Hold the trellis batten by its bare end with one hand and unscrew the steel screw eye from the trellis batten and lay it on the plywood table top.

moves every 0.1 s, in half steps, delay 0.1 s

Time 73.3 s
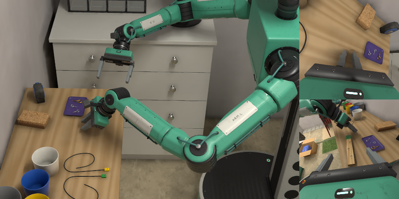C539 R465802653480547414403500523109e544783764 L442816603438577517488470595037e546781532

L524408495500500500540
L528404494500500500540
L523424493500500500540
L512462498500500500533
hold
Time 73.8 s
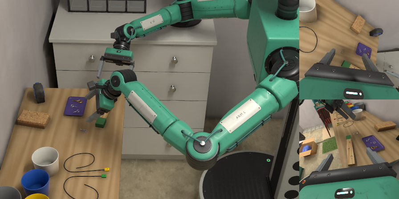C539 R466802653480547414403500523109e544783764 L448797601438577517488470595110e546774528

L500500500
hold
hold
hold
hold
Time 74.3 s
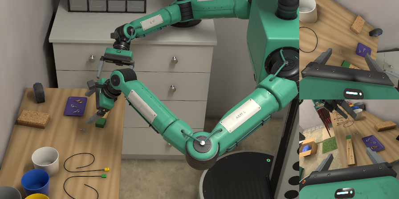C539 R466802652480547414403500523109e544783764 L447797601438577517488470595110e546774528

hold
hold
L503498501
hold
hold
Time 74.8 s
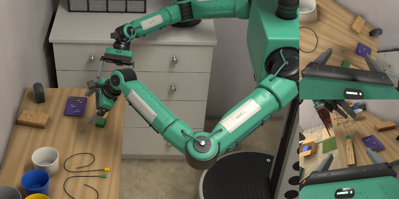C539 R465802653480547414403500523109e544783764 L447797601438577516488470595110e546774528

done
